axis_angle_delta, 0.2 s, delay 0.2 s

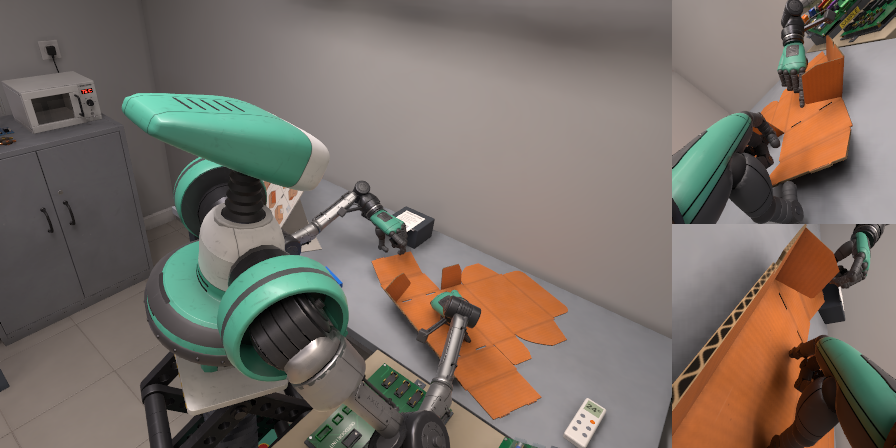R 555 -53 7, 51 1 -86, 6 100 5, 80, tips 5 -19 119, 15 109 122, 6 44 75, -10 41 66, -22 39 60. L 545 219 49, 17 -37 -91, -19 90 -40, 29, tips 16 -17 107, 16 -77 108, 6 -44 74, -10 -40 66, -21 -39 60. Base. Camera -129 -663 843, 39 75 -54, 90 -44 5

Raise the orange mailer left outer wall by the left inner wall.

right position: -0.4 0.2 -2.7; rotation: -0.75 0.65 0.12 3.4; gripper: 6.5; thumb: 1.3 1.2 0.5; index: 1.4 -0.2 0.1; middle: 0.0 -0.1 0.1; ring: 0.0 0.0 0.0; little: 0.0 0.0 0.0
left position: 0.4 -0.3 -3.0; rotation: 0.47 0.32 0.83 0.9; thumb: 0.1 0.0 0.0; index: 0.0 0.1 0.0; middle: 0.0 0.0 -0.1; ring: 0.0 0.0 -0.1; little: 0.0 0.0 0.0
base: 0.0 0.0 0.0
